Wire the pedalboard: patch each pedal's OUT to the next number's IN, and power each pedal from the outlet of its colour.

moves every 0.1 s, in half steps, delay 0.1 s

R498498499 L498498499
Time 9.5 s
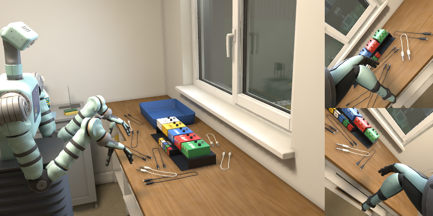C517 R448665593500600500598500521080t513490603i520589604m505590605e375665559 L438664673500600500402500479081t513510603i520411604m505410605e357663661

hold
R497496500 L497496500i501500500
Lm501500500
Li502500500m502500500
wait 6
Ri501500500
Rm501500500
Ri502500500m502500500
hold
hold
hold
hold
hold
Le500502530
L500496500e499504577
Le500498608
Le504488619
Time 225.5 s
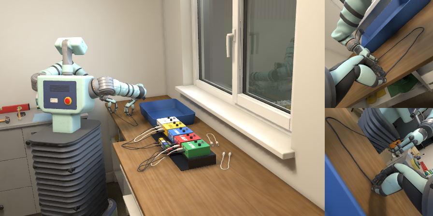C517 R430702879500600500413500450005t513529604i520547605m505548605e453645822 L402689858500600500413500451005t513470605i520453606m507452605e326600869

R500466497t502518493 L498458499
R497440498500502500500 L496432505e492438484
R495418496500504500500e508482503 L492412514500502500500e479420479
R494404495500508500500e524450498 L485418539500508500500e463434486
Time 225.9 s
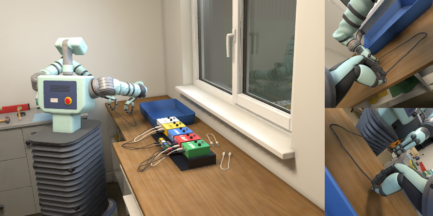C517 R430696879500600500413500451005t513529604i520546605m506548605e456642821 L402681859500600500413500451005t513470605i520453606m507452605e325592867

R490400493500514500500 L475446572499516502500e450462499
R483402487499522502500 L468472594499518502500e455484506
R466406479499532502500 L469482600500518500500
R453414466500542500500 L472488585503518500500
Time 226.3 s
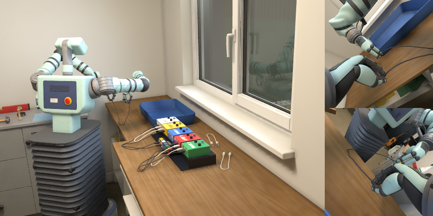C517 R428675877500600501408501460005t513529604i520546605m506548605e463631818 L397668873500600499408499460005t513470605i520453606m507452605e315581866

R443422459500550500500 L480490563503514500500
R439428455499554502500 L486492537502508501500
R437432457498552503500 L492496514
R447442464500544503500
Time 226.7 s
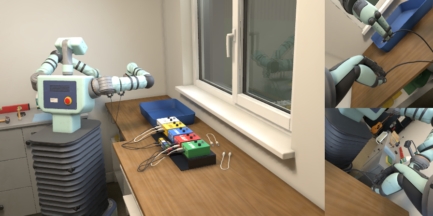C517 R417658869501600501400502495005t513529604i520546605m506548605e471624809 L393666888500600500405500469005t513470605i520453606m507452605e308586869

R461458472500534503500
R475472483499522502500
R488486493
hold
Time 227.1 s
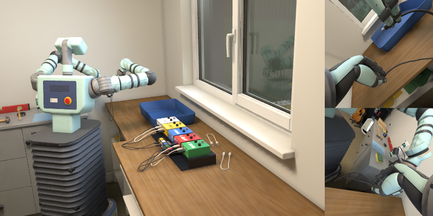C517 R408649863501600500402501521005t513529604i520546605m506548605e475618804 L393666888499600500405499469005t513470605i520453606m507452605e308586869

L497498498
hold
hold
hold
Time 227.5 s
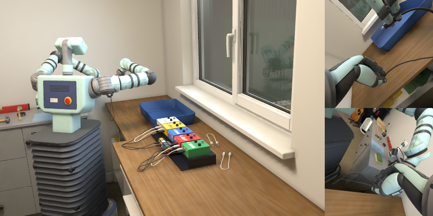C517 R408648863501600500402501521005t513529604i520546605m506548605e475618804 L393667889499600500405499469005t513470605i520453606m507452605e308586869

L498498496
hold
hold
hold
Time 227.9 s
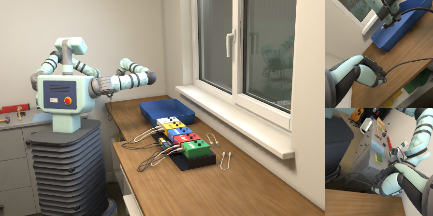C517 R408648863500600500402500521005t513529604i520546605m506548605e475618804 L393667888499600500405499469005t513470605i520453606m507452605e308586869

hold
hold
hold
B499500499
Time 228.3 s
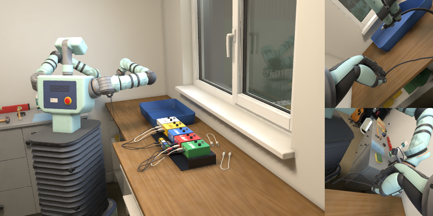C517 R408648863500600500402500521005t513529604i520546605m506548605e475618804 L393667888499600500405499469005t513470605i520453606m507452605e308586869

B491500495
B479500488
R496494489502500501500 B466499480
B455499473
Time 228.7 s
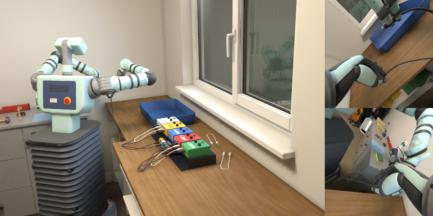C517 R409649860500600499403501523005t513529604i520546605m506548605e474618798 L394668885499600499404499471005t513470605i520453606m507452605e309586866

B446500468
B441500464
B438500463
Ri498492497m499490495 B438500463
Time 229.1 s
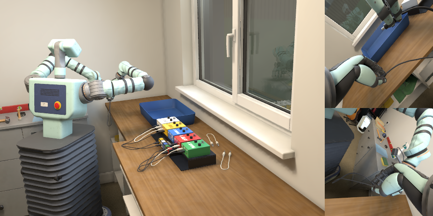C517 R410648830500600500405500532005t513529604i520546605m506548605e470618764 L398666856499600500402499480005t513470605i520453606m507452605e312585847

B442500465
R497496500 B449500469
B458500475
B468500481
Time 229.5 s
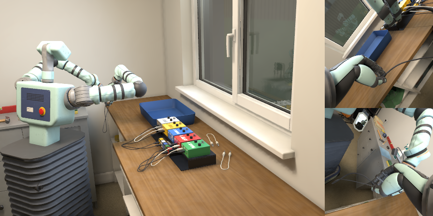C517 R409648798500600500409500542005t513529604i520547605m507548605e462618727 L400666826499600501400499491005t513470605i520453606m507452605e313586827

B481500488
B493499494
B500495492
B502488481
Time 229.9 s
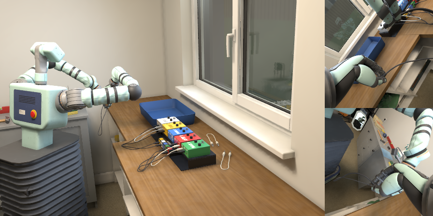C517 R408648787500600500411500546005t513529604i520547605m507548605e457618714 L400666815500600500400500495005t513470605i520453606m507452605e313587819

B502481468
B502474457
B501468447
B501463438
